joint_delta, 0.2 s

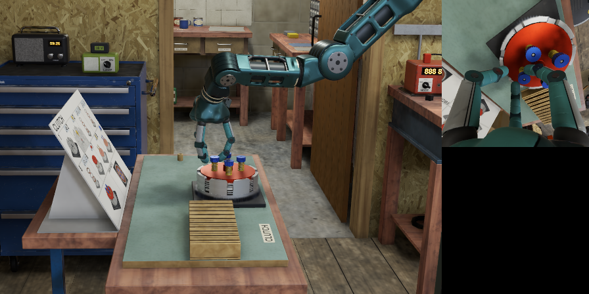R joints -15 39 55 -38 -82 -107, 606 71 122, -1 0 -100, -55 84 0, 30, tips 0 -23 152, 23 13 153, -18 10 151. Torso joints 839. Base. Camera 554 1656 597, 1 -96 -27, -100 -2 2

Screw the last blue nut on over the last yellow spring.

R485513473497504523499t500500500i498498499m499501501 B500500500
